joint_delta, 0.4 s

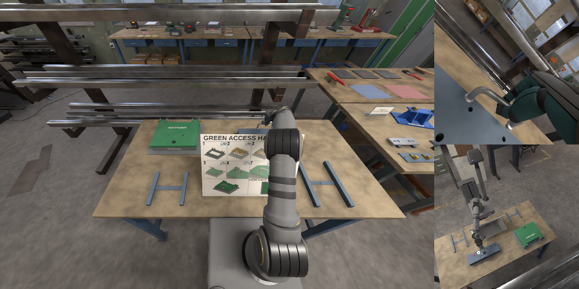R joints 1 47 -25 73 -117 -28 121, 676 -132 114, 17 -1 -98, 98 -1 17, 0, tips 12 33 104, 15 40 104, 6 38 53. Torso joints 587. Base. Head 0 49. Camera 18 155 677, 66 0 -75, 0 -100 0

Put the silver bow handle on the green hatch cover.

R499499499501499501501500t502515494i502487493m500500500 B500583498 E499500
